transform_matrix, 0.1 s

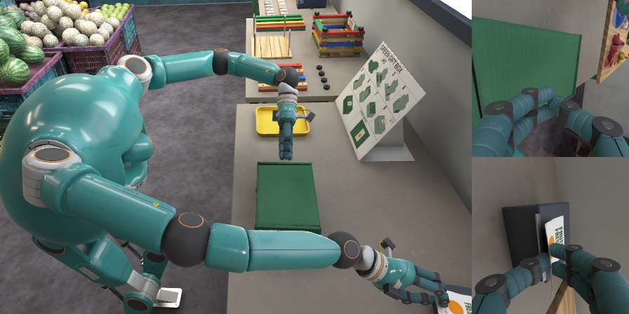R 871 -296 103, 87 -7 -49, 48 -6 87, 0, tips 0 -7 144, 12 6 146, -12 6 146. L 559 85 158, 2 -77 -64, 1 -64 77, 0, tips 0 6 145, 12 -3 146, -12 -3 146. Base. Camera 535 -711 790, -12 77 -63, 99 12 -4
right matrix: 0.089 0.485 0.870 0.871 0.996 -0.058 -0.070 -0.296 0.017 0.873 -0.488 0.103; gripper: 0.000; thumb: 0.000 -0.007 0.144; index: 0.012 0.006 0.146; middle: -0.012 0.006 0.146
left matrix: 1.000 0.013 0.023 0.559 0.026 -0.640 -0.768 0.085 0.004 0.769 -0.640 0.158; gripper: 0.000; thumb: 0.000 0.006 0.145; index: 0.012 -0.003 0.146; middle: -0.012 -0.003 0.146
base: 0.000 0.000 0.000

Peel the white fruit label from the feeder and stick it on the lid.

right matrix: 0.088 0.486 0.870 0.859 0.996 -0.059 -0.068 -0.296 0.018 0.872 -0.489 0.127; thumb: 0.000 -0.002 0.142; index: 0.012 0.000 0.144; middle: -0.012 0.002 0.144
left matrix: 1.000 0.014 0.023 0.559 0.027 -0.640 -0.768 0.085 0.004 0.768 -0.640 0.157; thumb: 0.000 0.004 0.145; index: 0.012 -0.001 0.146; middle: -0.012 -0.002 0.146
